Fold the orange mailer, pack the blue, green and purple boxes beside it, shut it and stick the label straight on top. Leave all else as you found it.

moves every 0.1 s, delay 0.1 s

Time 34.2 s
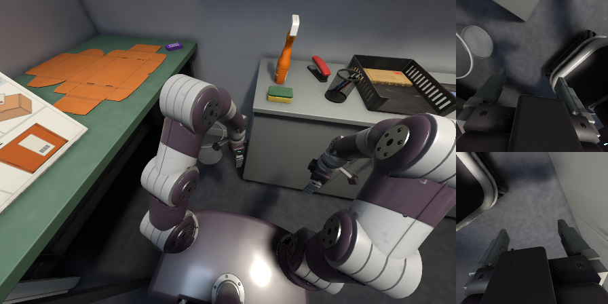C555 R588645320500600500545500589094e567536278 L512648349500600502515502401094e486539306 E512554

R493496504500477501500 L512490486498532501500
R496497502500487501500 L506495493499518500500
L502498497499506500500
L500499499
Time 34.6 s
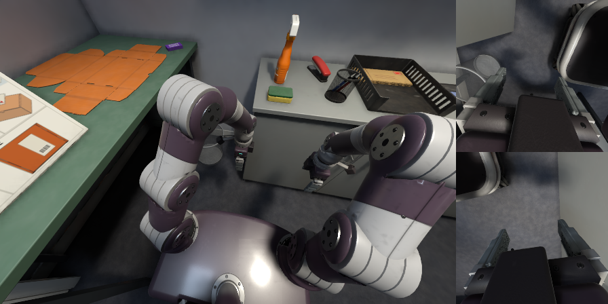C555 R585644321500600500520500598094e566536278 L516644344500600500480500402094e487538304 E512554

hold
hold
hold
R500499499 L499498499
hold
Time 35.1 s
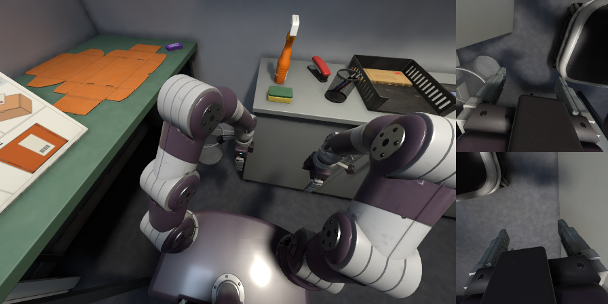C555 R585644321500600500521500598094e566536278 L516644344500600499480499402094e487538304 E512554

R499498499
hold
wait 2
L500498500
R500496499e500496500 L500496500e500496500
